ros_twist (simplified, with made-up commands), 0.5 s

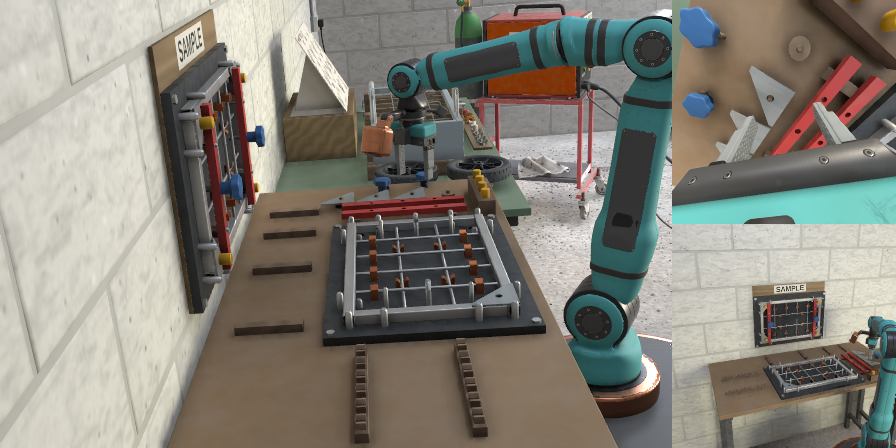R 470 -186 83, 0 1 -100, -77 64 1, 77. Camera 380 1728 663, 14 -93 -34, -99 -12 -8

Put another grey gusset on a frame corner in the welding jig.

twist: {linear: {x: 0.001, y: -0.002, z: -0.010}, angular: {x: 0.00, y: 0.00, z: 0.00}}
gripper: {position: 0.077}
